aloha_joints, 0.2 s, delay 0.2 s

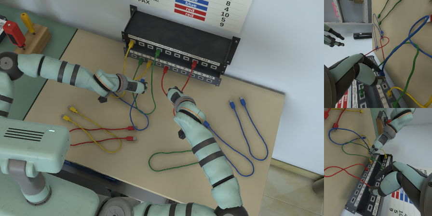R joints 116 101 -86 122 106 -49 -17, 532 -274 243, 63 -24 -74, 35 94 0, 14, tips 13 21 105, 13 58 106, 5 37 62. L joints 117 36 -92 95 70 -43 16, 577 -103 142, 69 3 -72, -2 100 2, 3, tips 13 -28 104, 14 -50 105, 6 -37 54. Torso joints 176. Base. Camera 23 -345 1219, 41 11 -91, 33 -94 3
[2.044, 0.630, -1.604, 1.667, 1.224, -0.747, 0.283, 0.04, 0.013, -0.028, 0.104, 0.014, -0.050, 0.105, 0.006, -0.037, 0.054, 2.030, 1.764, -1.504, 2.125, 1.843, -0.864, -0.302, 0.17, 0.013, 0.021, 0.105, 0.013, 0.058, 0.106, 0.005, 0.037, 0.062, 0.176, 0.000, 0.000, 0.000]

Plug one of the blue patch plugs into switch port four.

[1.957, 0.442, -1.638, 1.220, 1.448, -0.524, -0.200, 0.00, 0.014, -0.039, 0.101, 0.015, -0.039, 0.101, 0.006, -0.037, 0.054, 2.033, 1.766, -1.501, 2.128, 1.845, -0.868, -0.300, 0.17, 0.014, 0.020, 0.105, 0.013, 0.058, 0.106, 0.005, 0.037, 0.062, 0.176, 0.000, 0.000, 0.000]
